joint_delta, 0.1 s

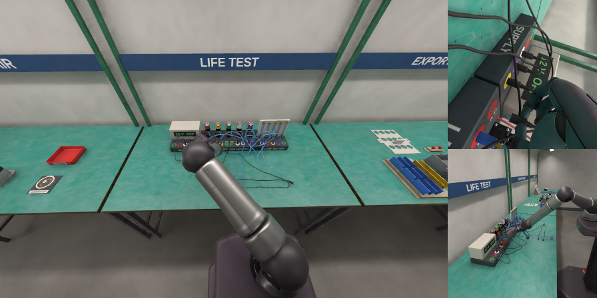R joints -42 69 -34 80 -19 -41 -31, 749 264 90, 89 -15 -42, 16 99 -1, 2, tips 18 34 106, 19 56 108, 7 45 62, -10 43 56, -22 42 51. Torso joints 700. Base. Camera 22 153 784, 67 -2 -74, -3 -100 0

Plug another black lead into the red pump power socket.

R500500500500499499500499t501506497i501493496m500500500r500500500l501500500 B500500500
